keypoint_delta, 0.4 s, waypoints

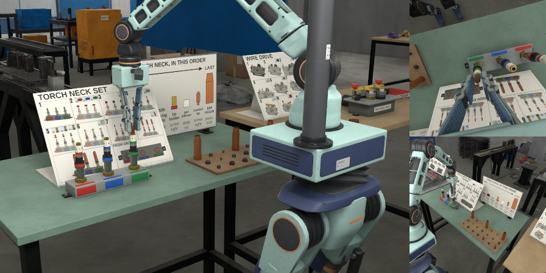R -221 406 1549, 0 100 1, -76 0 -65, 20. Base. Camera 586, 0 28 96, 100 0 0

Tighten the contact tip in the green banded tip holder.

R499500500473500514530500486 B500500500
